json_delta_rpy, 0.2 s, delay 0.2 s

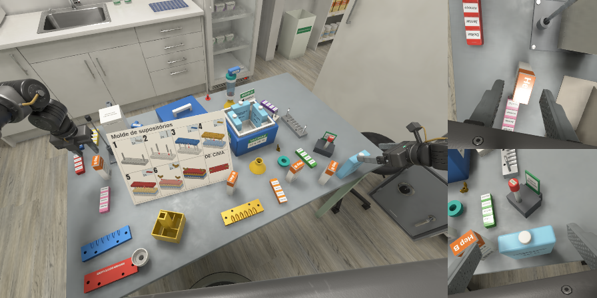R 512 -599 179, 63 25 -73, 37 -93 0, 110. L 638 459 162, 11 1 -99, 19 -98 1, 47. Base. Head -6 52. Camera 125 -8 771, 61 -6 -79, -10 -99 0

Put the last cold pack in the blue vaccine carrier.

{"right": {"position": {"x": 6.7, "y": 2.4, "z": -14.6}, "grip": 0.93}}
